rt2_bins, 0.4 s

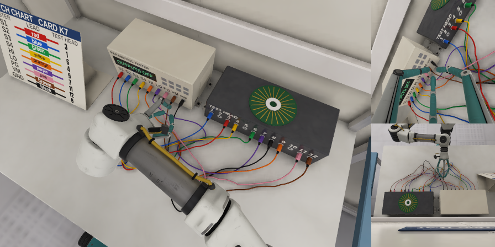R 649 -79 146, 77 -1 -64, -64 1 -77, 20, tips 0 -17 200, 14 8 199, -15 9 199. Base. Camera 386 -288 724, 40 21 -89, 47 -88 0

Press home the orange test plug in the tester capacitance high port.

0 145 199 120 127 126 127 225 128 128 128 128 128 128 128 128 128 128 128 128
